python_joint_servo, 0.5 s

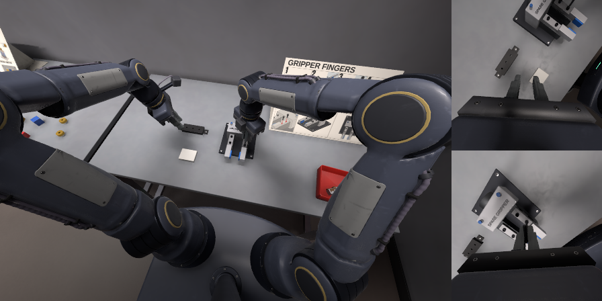R joints -35 40 1 91 -19 63 89, 429 29 117, 0 0 -100, -67 -74 0, 4. L joints 35 6 23 109 -3 55 -71, 409 279 157, 18 -30 -94, -85 -52 0, 25. Torso joints 525. Base. Head 13 58. Camera 39 17 644, 51 12 -85, 23 -97 0
right.servo_j([-0.615, 0.696, 0.015, 1.582, -0.331, 1.099, 1.551])
right.gripper.move(0.004)
left.servo_j([0.619, 0.101, 0.407, 1.899, -0.055, 0.963, -1.246])
left.gripper.move(0.025)
torso.move(0.525)
base.move(0.000, 0.000, 0.000)
head.move(0.229, 1.019)

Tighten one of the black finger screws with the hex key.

right.servo_j([-0.641, 0.698, -0.025, 1.577, -0.301, 1.100, 1.788])
right.gripper.move(0.000)
left.servo_j([0.619, 0.100, 0.406, 1.899, -0.054, 0.963, -1.247])
